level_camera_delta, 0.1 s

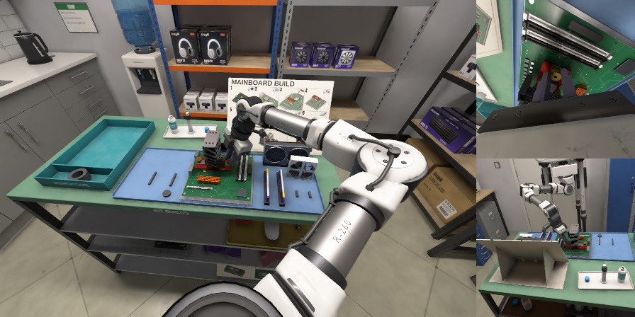R -29 480 512, -29 96 2, 48 16 -86, 22. Base. Head -11 43. Camera 540, 0 68 73, 100 0 0

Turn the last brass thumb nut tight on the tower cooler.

R498501500483557501496 B500500500
